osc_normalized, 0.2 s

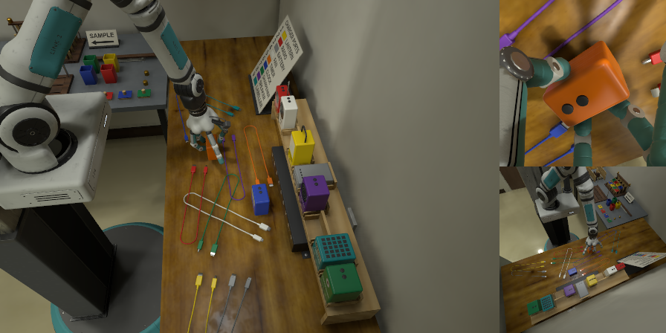R 441 224 58, 17 0 -99, -99 -1 -17, 44, tips 0 -31 146, 98 -32 141, 17 24 146, -17 24 146, -89 -29 145. Base. Camera 471 -574 906, 8 62 -78, 99 -12 1

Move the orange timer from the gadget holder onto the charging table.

[0.000, 0.000, 0.000, 0.000, 0.000, 0.000, 0.35, 0.000, -0.025, 0.005, -0.005, 0.001, 0.004, 0.022, 0.027, 0.001, -0.016, 0.028, 0.001, -0.014, -0.001, -0.007, 0.000, 0.000, 0.000]
